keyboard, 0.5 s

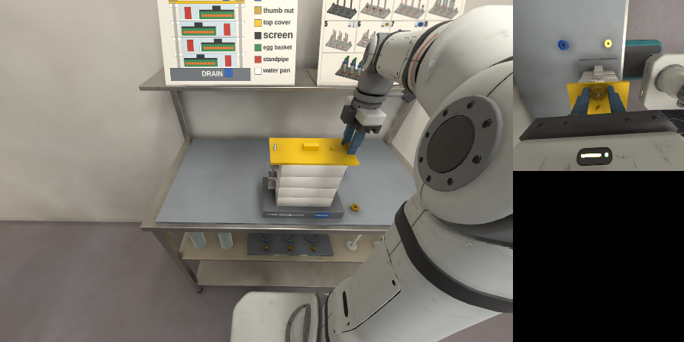R 261 312 439, 0 100 0, 4 0 -100, 33. Base. Head 1 43. Camera 572, 0 68 73, 100 0 0

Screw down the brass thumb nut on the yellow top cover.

> q59
